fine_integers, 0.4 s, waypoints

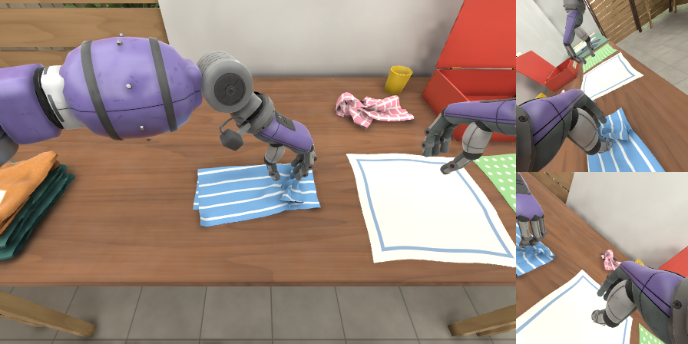R 488 -317 126, 0 0 -100, 99 17 -1, 27, tips 15 26 125, 21 68 126, 4 68 125, -12 68 121. L 504 -58 66, 0 0 -100, -15 99 0, 28, tips 15 -26 124, 21 -70 126, 4 -69 125, -12 -68 122. Base. Head 0 49. Camera 190 0 429, 66 0 -75, 0 -100 0
48832,-31724,12602,-20256,-24004,103,2694,1474,2567,12460,2074,6751,12579,408,6772,12533,-1226,6804,12146,50378,-5807,6604,-2333,31307,-7,2787,1502,-2633,12449,2107,-6959,12556,415,-6881,12490,-1250,-6798,12179,0,0,0,-8,8508

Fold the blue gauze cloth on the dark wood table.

48503,-21320,9688,-20060,-23894,439,2700,1470,2544,12450,2068,6812,12544,405,6702,12494,-1223,6741,12140,47641,2054,7335,-9926,29791,-40,2599,1503,-2668,12443,2106,-6736,12562,423,-6689,12492,-1252,-6787,12182,10,22,0,-9,8507
